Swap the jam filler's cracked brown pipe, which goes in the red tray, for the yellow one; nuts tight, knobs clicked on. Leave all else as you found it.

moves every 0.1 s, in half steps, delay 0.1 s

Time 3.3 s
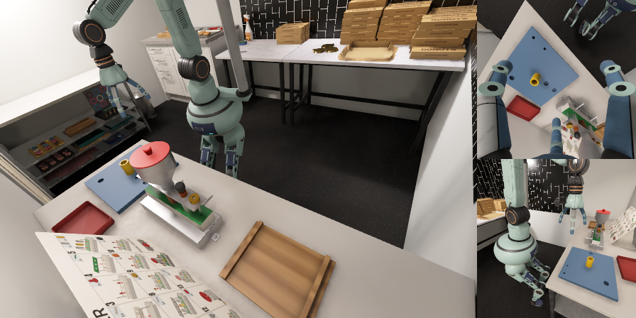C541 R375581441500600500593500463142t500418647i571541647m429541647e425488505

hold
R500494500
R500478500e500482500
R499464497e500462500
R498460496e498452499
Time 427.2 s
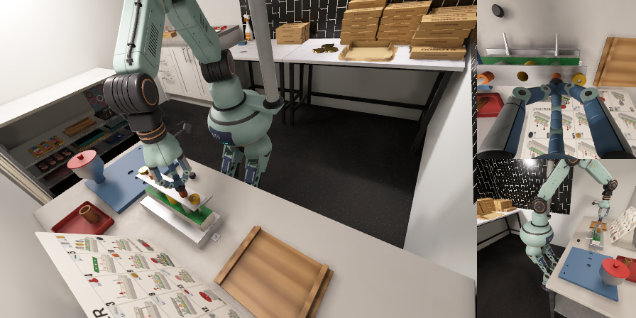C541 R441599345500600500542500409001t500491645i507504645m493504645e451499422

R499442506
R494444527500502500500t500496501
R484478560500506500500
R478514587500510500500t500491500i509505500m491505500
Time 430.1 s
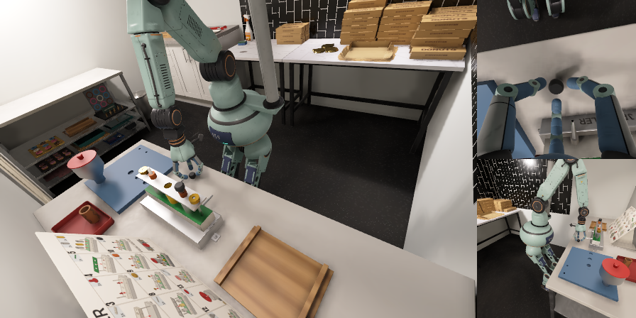C541 R427643399500600500525500403039t500473646i524514646m476514646e438498427

R500512500
hold
hold
R502500501t500505500i496498500m504498500
hold
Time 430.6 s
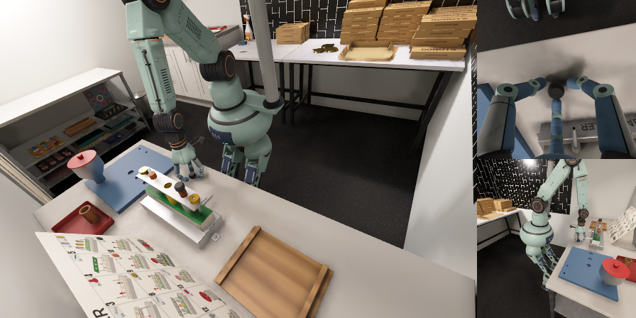C541 R427645399500600500525500403039t500473646i524514646m476514646e437501424

Ri496497500m504498500
Rt500505500i496497500m504497500
Ri496497500m504497500
Rt500505500i496498500m504497500
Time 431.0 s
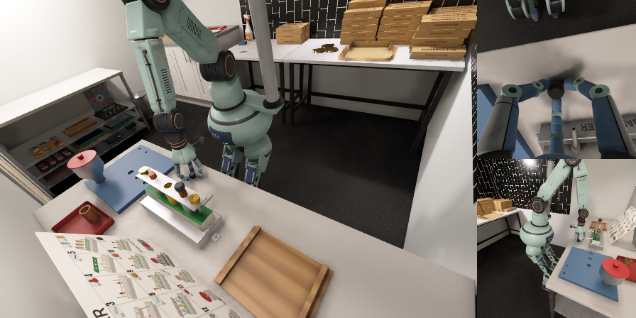C541 R427645399500600500525500403027t500479647i519511647m481511647e437501424

Rt500499500i496498500m500499500
Rt500506497i493496496m508495496
Rt500512494i485491491m516491491
Rt500516492i483490489m519490489
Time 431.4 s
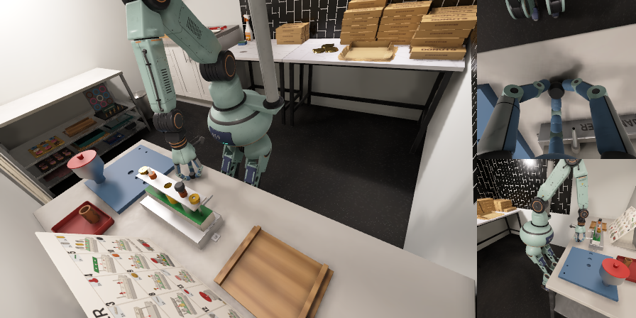C541 R427645399500600500525500403023t500480646i516509646m482510646e437501424

Rt500512495i487492493m515492492
Ri487493493
hold
hold
R498484499
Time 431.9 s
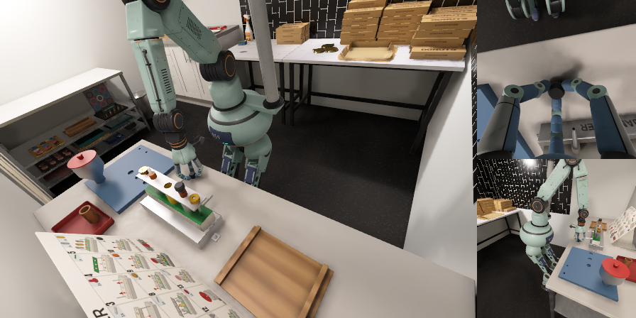C541 R427646399500600500525500403022t500481646i516509646m483510646e437501424

R498464499
R500440500
R500424500
R500408500t500512494i485492492m515491492
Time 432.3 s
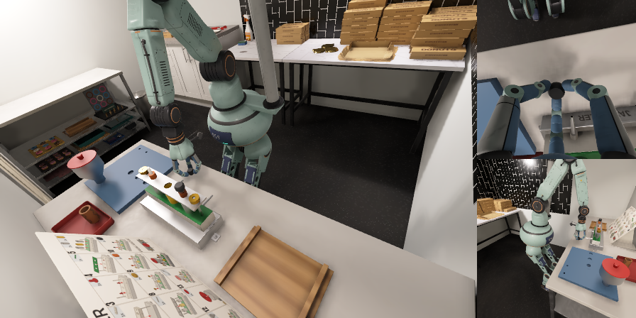C541 R427638399500600500525500403022t500481646i516509646m483510646e440496430

R498398496t500514493i483491491m517489491
R494394490t500516492i481490489m519488489
R489398480i481489488m520488488
R479406460501494498500t500516492
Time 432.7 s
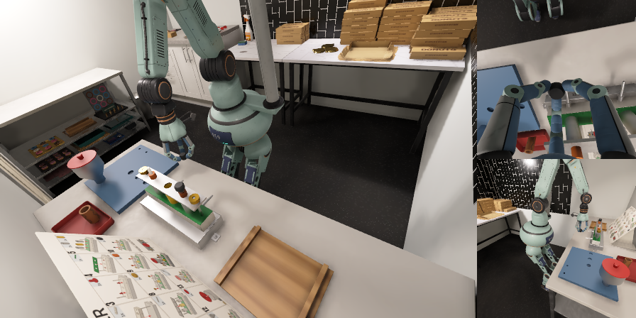C541 R427616398500600500525500403022t500482646i516509646m483510646e447485447

R470416444501490498500i481489489
R462430430500488500500
R458442420500486500500
R457450418500486500500
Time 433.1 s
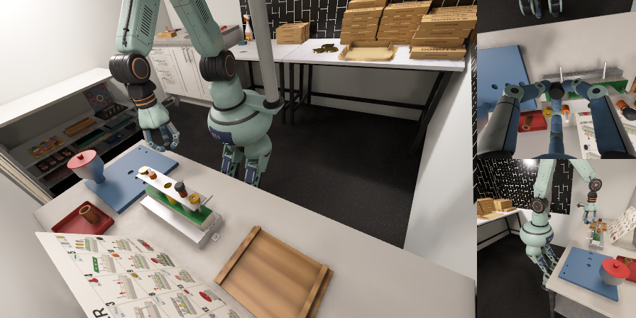C541 R421597387500600500531500405021t500482646i516509645m483510646e449484451

R459458423500488500500
R466474439500490500500t500515493i483490491m518489490
R475494456499492502500t500516492i481489489m520488488
R487512474t500514494i484491492m517489491
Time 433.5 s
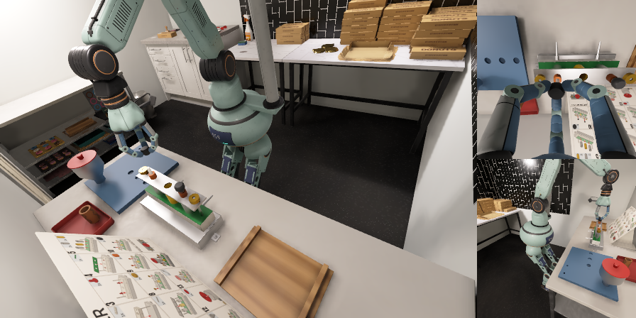C541 R413588371501600501540500408021t500482646i516509646m483510646e445488442

R495524488t500511495i487493493m513491493
R499518497
hold
Ri487492493
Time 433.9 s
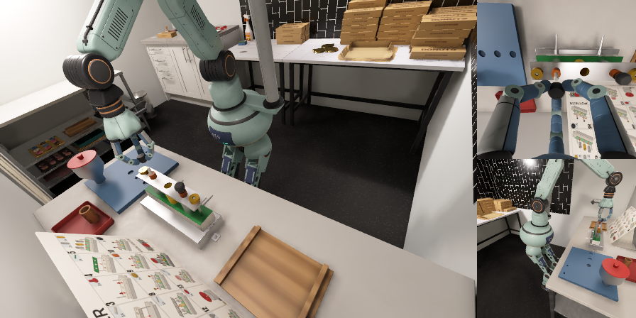C541 R411591367500600500541500409022t500481646i516509646m483510646e443490438

hold
hold
R500504500
R500508500
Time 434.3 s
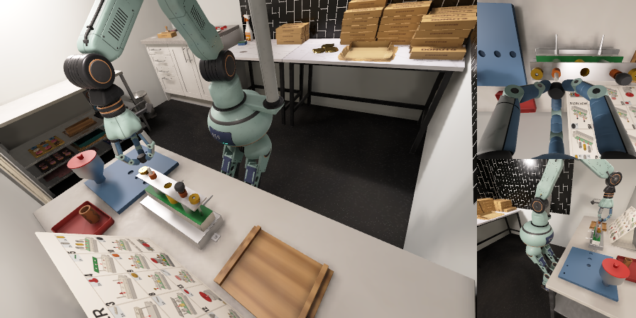C541 R411591367500600500541500409022t500481646i516509646m483510646e443490438

R500510500
R499510502
R501510503
R502512501
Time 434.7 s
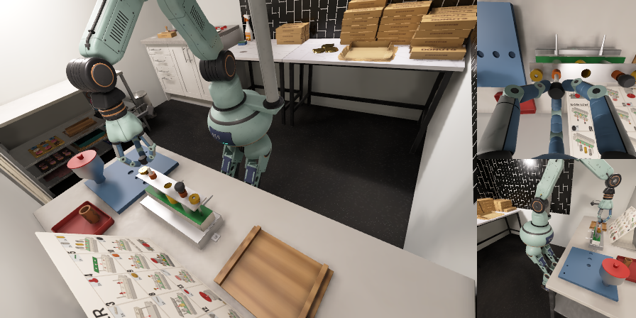C541 R411594368500600500541500409022t500481646i516509646m483510646e443491437

R500512500
R500512500
R500510500
R500510500
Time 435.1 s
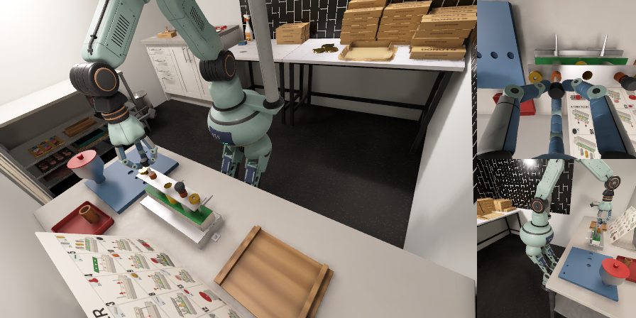C541 R411596368500600500541500409022t500481646i516509646m483510646e442491436

R500512500
R500512500
R500512500
R500512500
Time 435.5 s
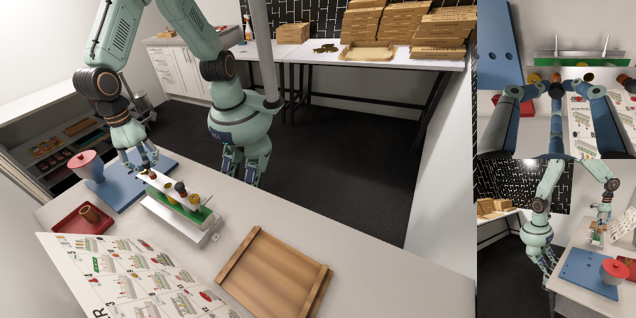C541 R411599368500600500541500409022t500481646i516509646m483510646e442492435

R500510500
R502512501t500513494i485491492m516490492
R502512501t500512495i487492494m514491493
Rt500513494i486492493m515490492
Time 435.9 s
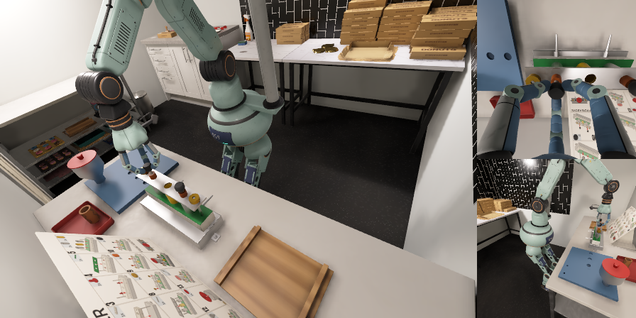C541 R411601367500600500541500409022t500481646i516509646m483510646e441493435

R500500500t500514493i484490491m517489490
Rt500515493i483489490m518489490
R502500501
hold
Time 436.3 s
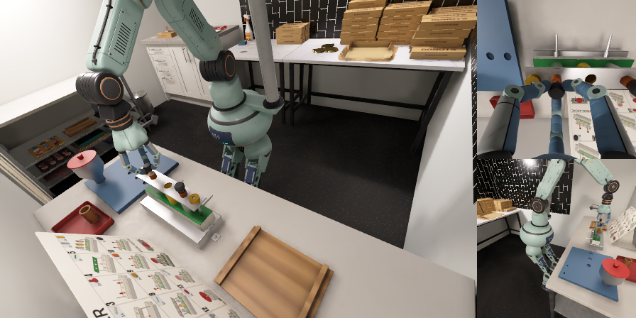C541 R411601367500600500541500409022t500482646i516509646m483510646e441493434

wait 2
Rt500511495i488493493m513492493
Rt500503499i496498499m504498499
Rt500499500i501501500m499501500
Rt500497500i503501500m497501500
Rt500495500i504502500m497502500
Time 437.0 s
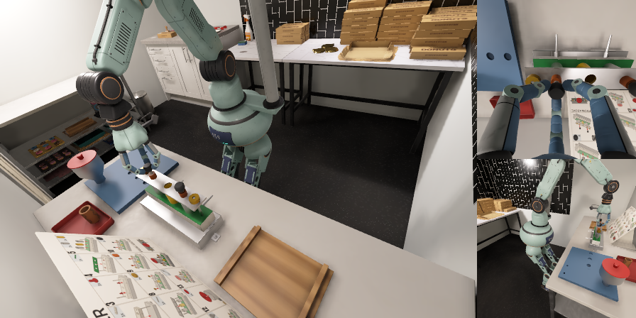C541 R411601368500600500541500409025t500480646i517510646m481511647e441493434

hold
Rm498501500
Ri502501500
R500496500t500499500i502501500
R500484500
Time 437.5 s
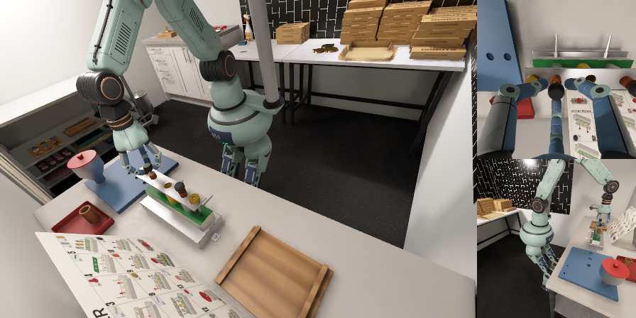C541 R411601368500600500541500409033t500476646i521512646m478512646e441493434

R500472500t500499500
R500468500t500499500m500501500
R498472499
R498484499
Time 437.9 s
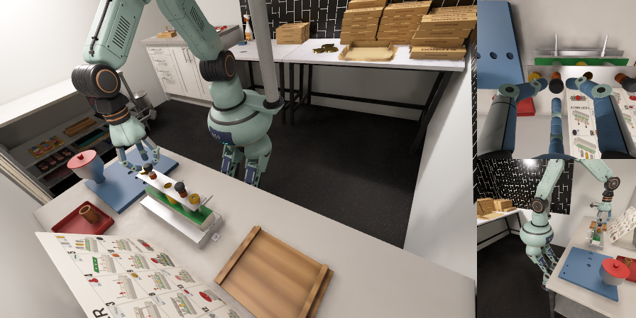C541 R411596368500600500541500409035t500475646i522513646m478512646e442491436

R500494500
hold
Rt500504500i496498500m504497500
hold
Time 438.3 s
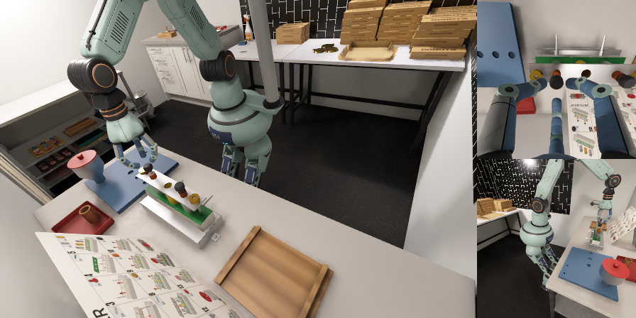C541 R411594368500600500541500409035t500474646i522513646m478513646e443491437

Rt500504500i496498500
Rt500504500i496498500m504497500
Rt500504500i496498500m504498500
Rt500504500i496498500m504498500
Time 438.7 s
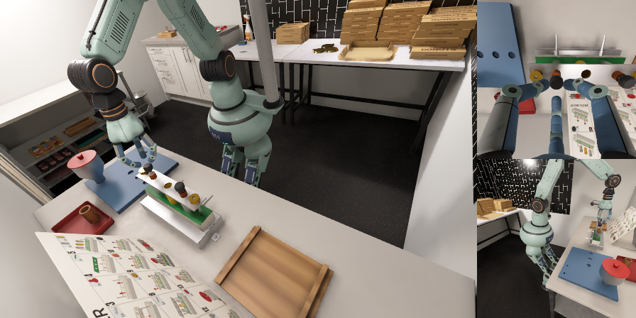C541 R411594368500600500541500409026t500479646i518511646m482510647e443491437

Rt500504500i496497500m504498500
Rt500504500i496497500m504498500
Rt500504500i496497500m504497500
Rt500504500i496498500m505497500
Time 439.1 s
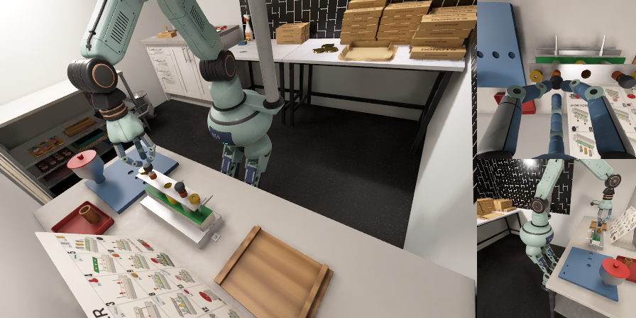C541 R411594368500600500541500409015t500484646i513508647m487508647e443491437

Rt500504500i496498500
Rt500502499i496498498m504498498
Rt500507497i489494494m510494494
Rt500503499i496497498m505497498
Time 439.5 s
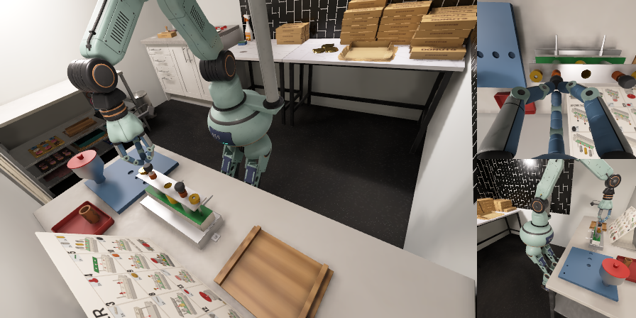C541 R411594368500600500541500409005t500489646i509505646m491505646e443491437

R500502500t500508496i490494494m510494494
R500510500t500506497i491495495
R500518500t500498501i502502501m498502501
R500522500t500499502i503502502
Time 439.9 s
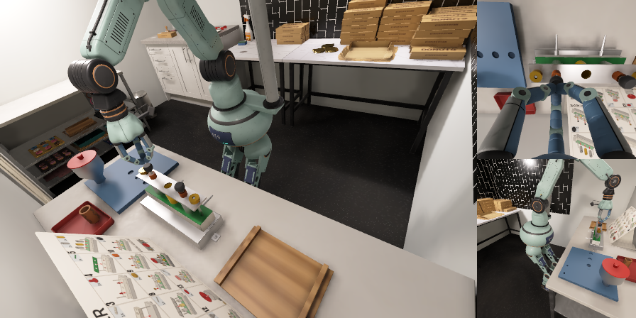C541 R411595368500600500541500409000t500491645i506503645m494502645e443491437

R500522500
R499522502m498502501
R500526500i502502502m498502502
R500528500m497502502
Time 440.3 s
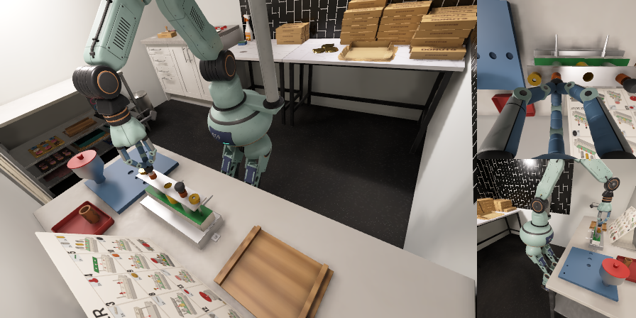C541 R411598368500600500541500409001t500490647i507504645m493504645e442492436

R500526500t500499500i503502502
Rm497502503
R502526501i504502503
Rm496503503
Rt500501500i502502502m498502502
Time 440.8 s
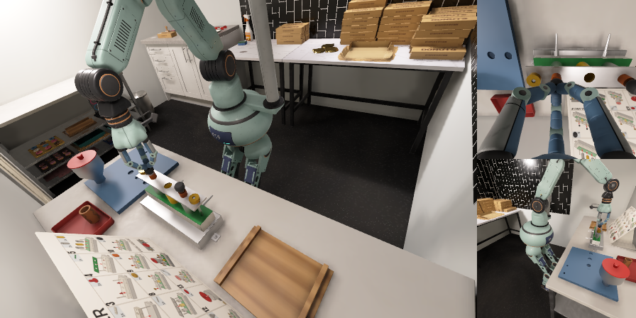C541 R411599368499600499541499409001t500490646i507504645m493504645e442492435

R502524501t500502499i500500501m501500501
R500516500t500500499i501501501m499501501
R500506500t500497500i504503501m496503501
R502490501t500495501i506504502m494504502
R499472502t500492501i509506502m491506502
R495448501i507504501
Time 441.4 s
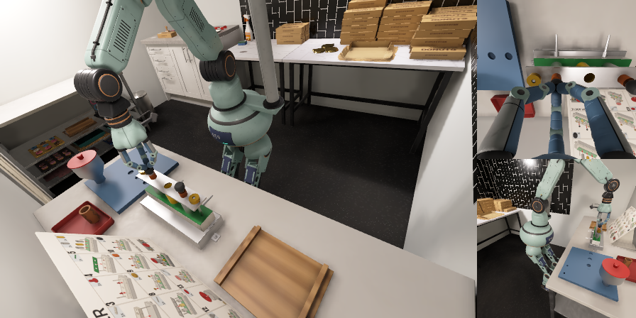C541 R411599368500600500541500409004t500489646i508505645m492504645e442492436

R488440505t500497500i504502500m496502500
R474456513
R460484518t500493500i506503500m494503500
R451500520t500481500i516509500m484509500
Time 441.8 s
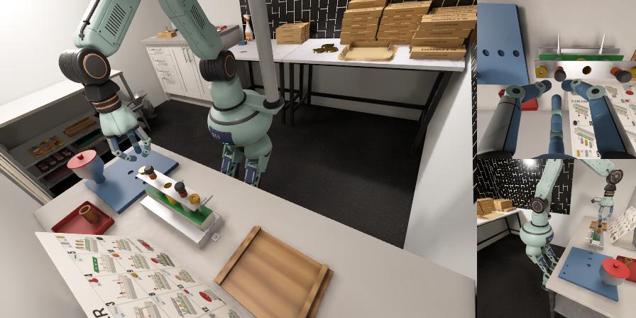C541 R408588369500600500541500409020t500482647i516509646m484509646e443490440

R451506520t500471500i526515500m475515500
R453506521t500465500i532518500m468518500
R453506521t500464500i533519500m467519500
R452508523
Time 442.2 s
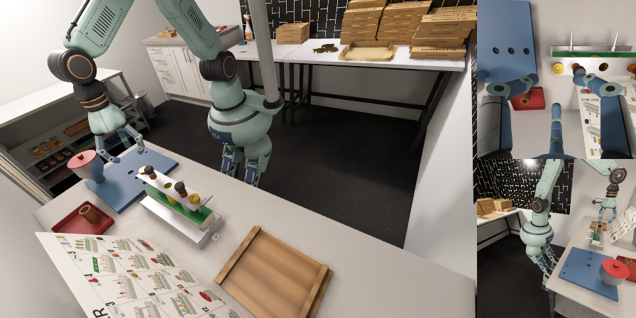C541 R398589374500600500541500409074t500454647i538522647m462522647e440490440

R453508521t500487499
R454506520
R453506521
R452508523
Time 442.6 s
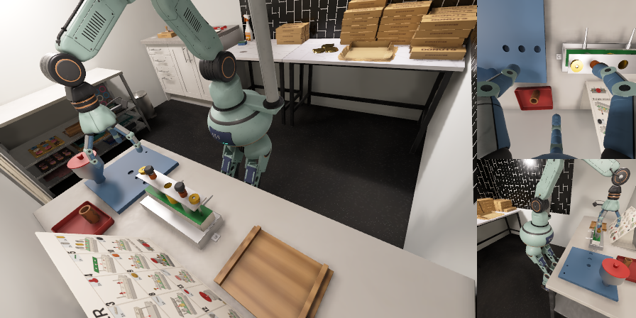C541 R387590378500600500541500409125t500429647i561535647m439535647e435492440

R453508521
R454506520
R453506521
R453508521
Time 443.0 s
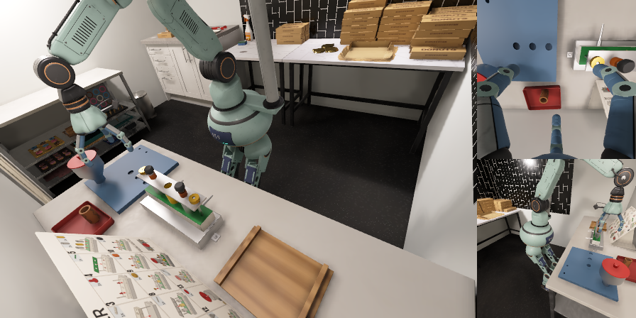C541 R377591383500600500541500409125t500429647i561535647m439535647e431493440

R453506521
R452506523
R453508521
R453508521
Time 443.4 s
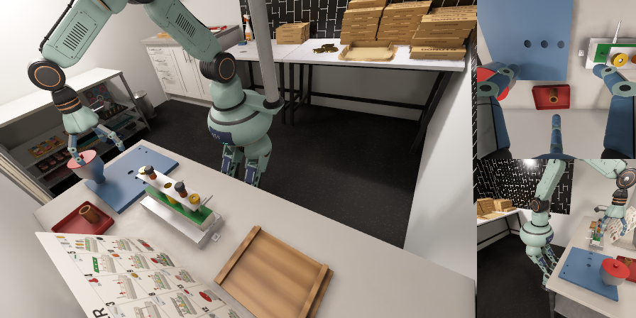C541 R367593388500600500541500409125t500429647i561535647m439535647e426496440

R453508521500502500500
R453506521
R454506520
R453506521
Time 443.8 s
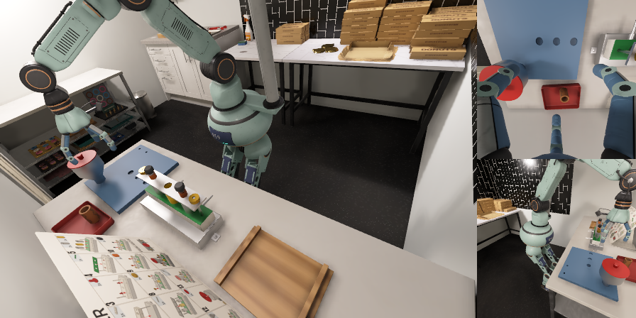C541 R356594392500600500541500409125t500429647i561535647m439535647e420499440

R453508521
R453506521
R453506521
R451506520
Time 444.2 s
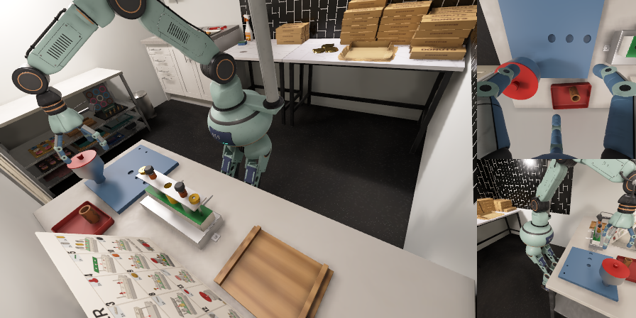C541 R347596396500600500541500409125t500429647i561535647m439535647e414503441

R453508521
R453508521
R453508521
R453508521
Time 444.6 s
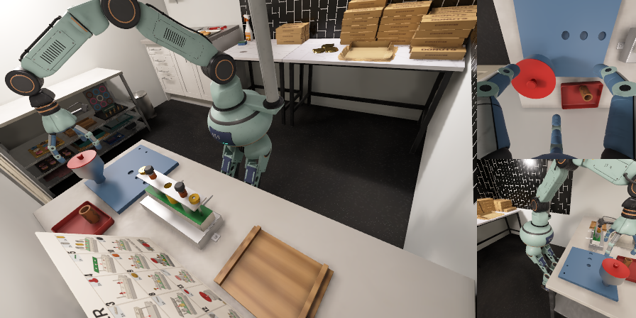C541 R335597402500600500541500409125t500429647i561535647m439535647e407508441

R456506521
R461504517
R469504514
R484502507
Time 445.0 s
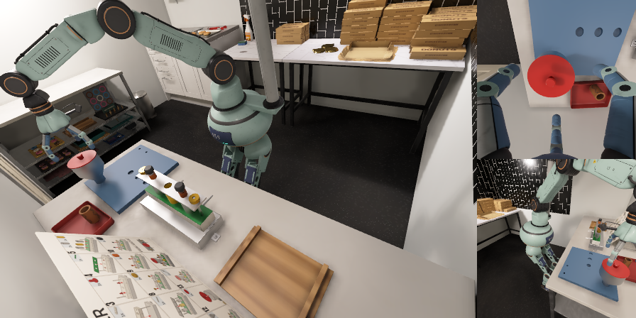C541 R326598406500600500541500409125t500429647i561535647m439535647e401514442

R496502502
hold
hold
hold
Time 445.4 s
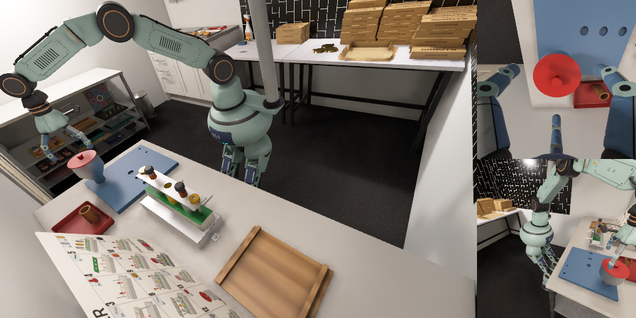C541 R324599407500600500541500409125t500429647i561535647m439535647e399515443

R499514497
R501534498
R501560498
R501576498
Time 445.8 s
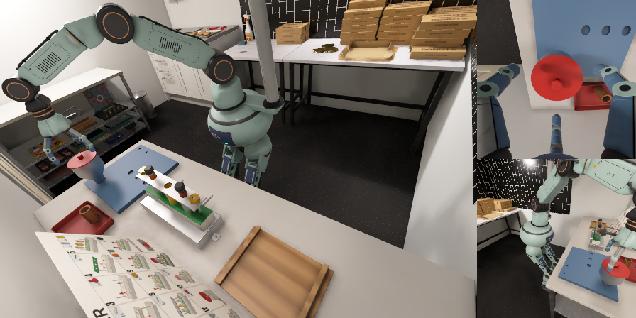C541 R323604407500600500541500409125t500429647i561535647m439535647e399516442

R501574498
R502562501
R502546501
R502532501
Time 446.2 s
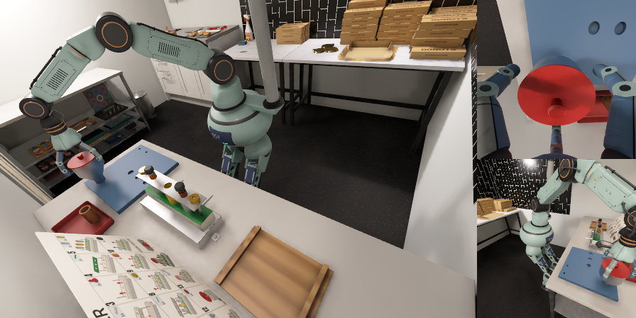C541 R324619406500600500541500409125t500429647i561535647m439535647e396522440

R500516500
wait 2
Rt500506500i496498500m504498500
hold
Ri496498500m504498500
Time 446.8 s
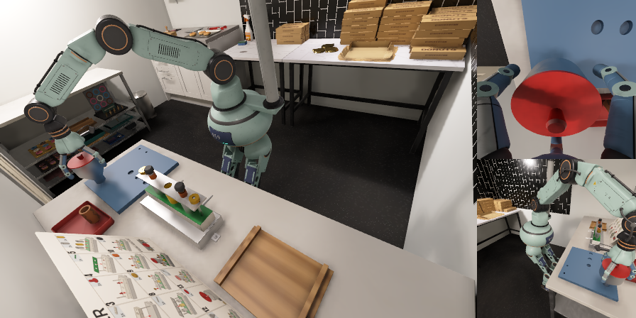C541 R324622406500600500541500409124t500430647i561535647m439535647e395523440

Rt500502500i496498500m504498500
Ri496498500m504498500
Rt500501500i496498500m504498500
Rt500503500i496498500m504498500
Rt500503500i496497500m504497500
Rt500504500i496497500m504497500
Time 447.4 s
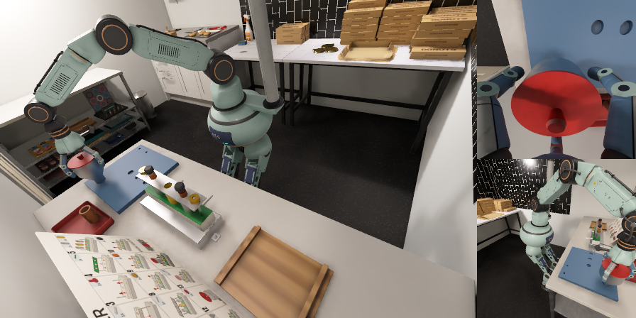C541 R324622406500600500541500409109t500436647i553531647m447531647e395523440

Rt500503500i496497500m500499500
Rt500503500i496498500m499500500
Rt500503500i495498500
Rt500499500i499500500m501500500
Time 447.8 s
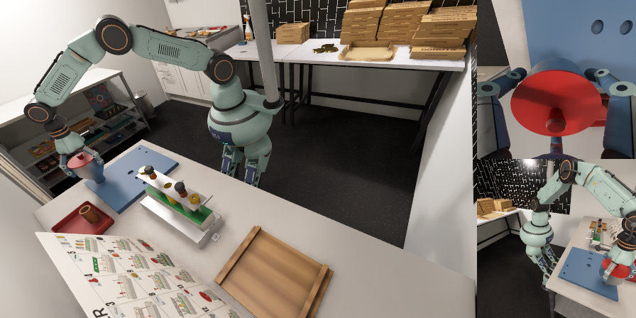C541 R324622406500600500541500409102t500441647i549528647m447530647e395523440

Rt500506500i491495500m511494500
Rt500517499i477486497m525486498
Rt500528497i464479491m538479493
Rt500529496i463479490m538478492
hold
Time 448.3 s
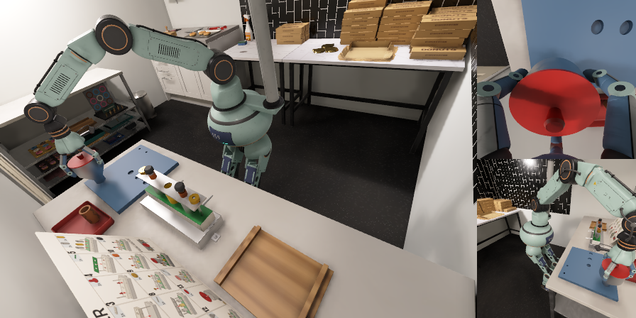C541 R324622406500600500541500409096t500443647i547526647m450529647e395523440

hold
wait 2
R500488500
R500472500
R500454500
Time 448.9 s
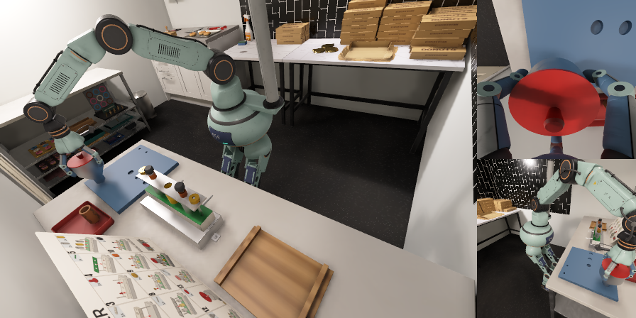C541 R324621406500600500541500409096t500444646i546526647m450529647e395523440

R501438498
R506418497
R517404491
R542410478
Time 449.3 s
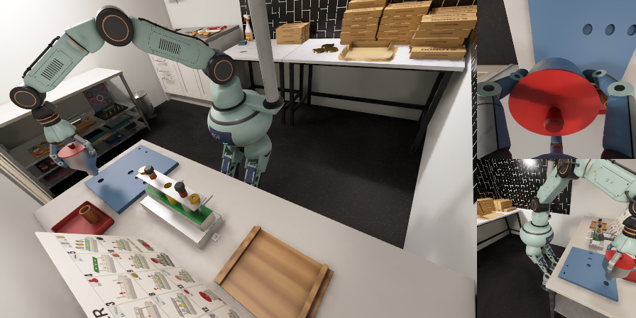C541 R324606406500600500541500409096t500444646i546526647m450529647e398518441

R567426467
R581440459
R585448457
R588452456
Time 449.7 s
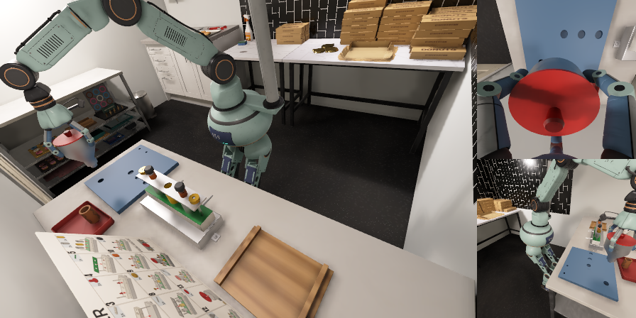C541 R339591399500600500540500409096t500444646i546526647m450529647e409506441

R589452457
R589452457
R588452456
R588454456
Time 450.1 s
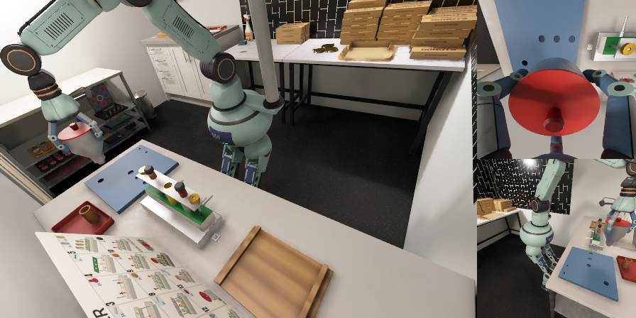C541 R359581389499600500540500409096t500444646i546526647m450529647e423497442

R588454456
R589458457
R590462455
R597468452
